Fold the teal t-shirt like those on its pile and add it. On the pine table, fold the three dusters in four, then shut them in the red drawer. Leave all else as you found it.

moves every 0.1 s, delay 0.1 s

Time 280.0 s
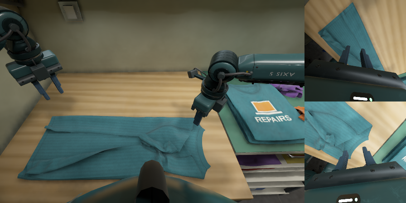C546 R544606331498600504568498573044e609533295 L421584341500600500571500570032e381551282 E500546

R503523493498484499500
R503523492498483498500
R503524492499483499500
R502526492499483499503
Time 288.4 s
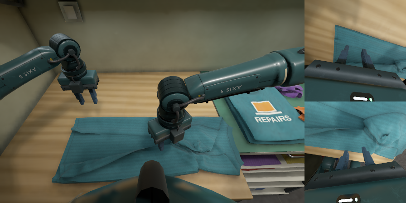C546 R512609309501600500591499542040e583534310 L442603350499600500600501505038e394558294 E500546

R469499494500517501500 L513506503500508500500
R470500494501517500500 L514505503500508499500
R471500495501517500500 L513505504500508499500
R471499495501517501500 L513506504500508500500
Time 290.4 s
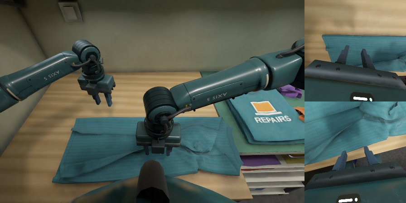C546 R507612304499600500600501494053e579537312 L453608354500600500598500479038e402560299 E500546

R533510499500498500504
R532511499500498500500
R531512499500498500500
R530515499
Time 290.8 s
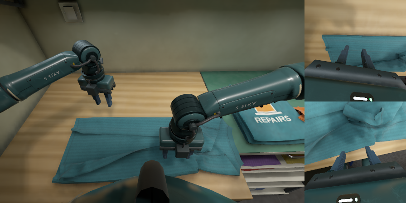C546 R522616303500600501600500498061e593538306 L453609354500600500598500479038e402560299 E500546

R529517499
R528520499
R526522499
R520518499e513504490
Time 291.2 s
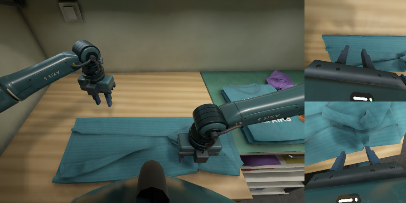C546 R535624303500600501600501499061e604542299 L453609354500600500598500479038e402560299 E500546

R512511499
R505504500
R501501500
hold
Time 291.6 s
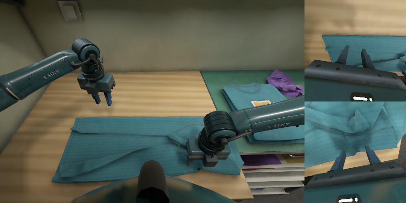C546 R541628302500600501600500499061e608542296 L453607354500600500598500478038e402560299 E500546

hold
R500501500
R500503500
R500507500
R499510500
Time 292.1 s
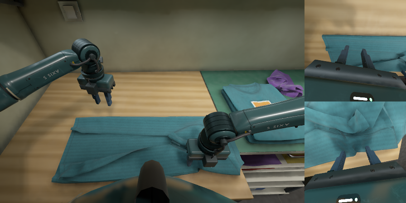C546 R541629302500600501600500499061e608543296 L453607354500600500598500479038e402560299 E500546

R499510500
R500510499
R500511499
R500510500
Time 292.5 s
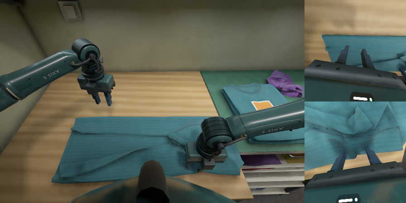C546 R541634302500600501600500499061e607545296 L453608354500600500598500479038e402560299 E500546

R500507500
R500505499
hold
hold
hold
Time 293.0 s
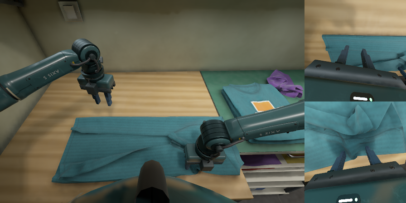C546 R540636302500600501600500499061e607547297 L453608354500600500598500479038e402560300 E500546

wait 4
R502504499499500500506
R503504499499500500511
R503503499
R503503499500500500506
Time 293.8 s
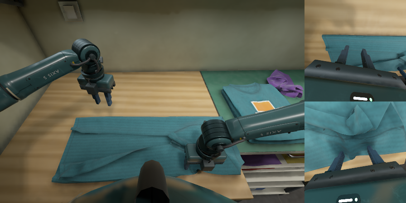C546 R541636302499600501600501499071e607547296 L453608354500600500598500479038e402560300 E500546

R504504499
R504503499499499499505
R504503499
R504504499500500499506
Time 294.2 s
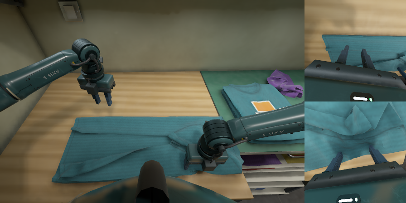C546 R542636302499600500600501500081e608547296 L453607354500600500598500479038e402560300 E500546

R505503498
R504503498500500500505
R504503498
R504503498499500499506
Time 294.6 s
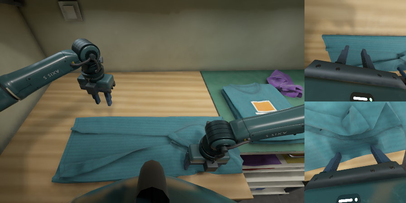C546 R543636302499600501600501499090e610547294 L453607354500600500598500479038e402560299 E500546

R504503499
R504503499
hold
hold
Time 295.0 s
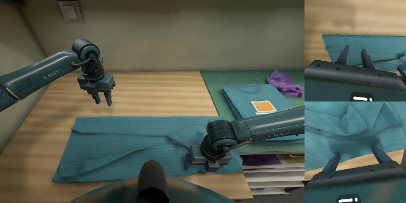C546 R544636302499600501600501499096e610547294 L453607354500600500598500479038e402560299 E500546

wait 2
R502496499
R500487500500500499495 L500499500
R495476502e499484503
R489467502500501500489 L500498501
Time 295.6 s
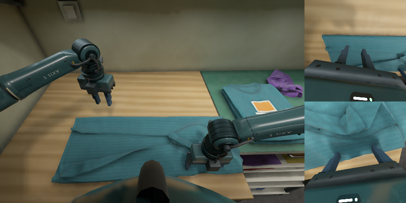C546 R544634301499600501600501499091e611545293 L453607353500600500598500478038e402560299 E500546

R480467503499503499500 L501498501
R471473503499503499487 L502498502
R461477504500503500500 L503498503
R454479503500504500487e459491526 L503497504
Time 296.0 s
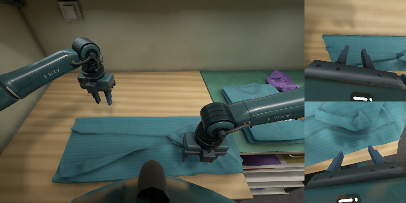C546 R536620303500600500600500496071e605539299 L454607354500600500598500479038e402560300 E500546

R452482502500504500500e454490525 L503497504
R451484503500504500491 L504498504
R454486503500504500500 L505499503
R456487502500505501495 L505498503500501500500
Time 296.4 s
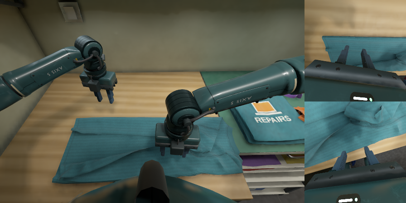C546 R515613304500600500599500490051e586536309 L455606356500600500598500479038e405559301 E500546

R457488502500505501500 L504498504500502500500
R456490502500505500495 L505498504
R456492502500506500500 L506498503499501500500
R457493501501506501500 L506498503499502500500
